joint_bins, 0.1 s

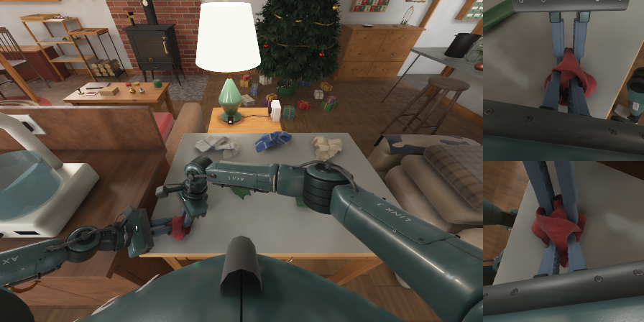R joints 64 -7 -92 64 -94 66 -57, 376 179 785, -23 33 -91, 82 58 1, 13. L joints 13 76 -61 116 -54 6 -93, 361 214 792, 48 -68 -55, -87 -45 -21, 13. Torso joints 391. Base. Head 0 45. Camera 110 0 1321, 71 0 -71, 0 -100 0

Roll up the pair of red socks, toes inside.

128 129 128 129 128 128 128 21 135 128 121 129 123 126 134 29 128 128 128 128 128 128
